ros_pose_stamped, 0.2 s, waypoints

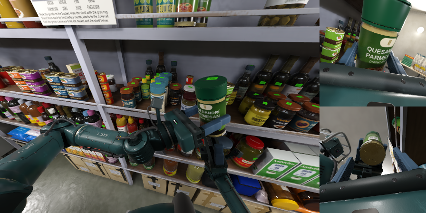R 358 -106 1188, 2 29 96, 100 4 -3, 93. L 361 -85 1263, 48 -84 25, -88 -45 17, 66. Base. Head 10 35. Camera 116 15 1439, 81 14 -57, 17 -98 0
right_pose: {position: {x: 0.3583, y: -0.1057, z: 1.1879}, orientation: {x: -0.111, y: -0.092, z: -0.685, w: 0.714}}
right_gripper: {position: 0.0930}
left_pose: {position: {x: 0.3611, y: -0.0852, z: 1.2627}, orientation: {x: 0.556, y: -0.260, z: 0.646, w: 0.454}}
left_gripper: {position: 0.0656}
base: {forward: 0.0000, left: 0.0000, turn_left: 0.000}
head: {pan: 0.175, tilt: 0.611}

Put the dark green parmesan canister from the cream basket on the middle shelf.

right_pose: {position: {x: 0.3580, y: -0.0986, z: 1.2099}, orientation: {x: -0.112, y: -0.092, z: -0.685, w: 0.714}}
left_pose: {position: {x: 0.3610, y: -0.0852, z: 1.2633}, orientation: {x: 0.555, y: -0.260, z: 0.646, w: 0.454}}
left_gripper: {position: 0.0556}
base: {forward: -0.0001, left: 0.0000, turn_left: 0.000}
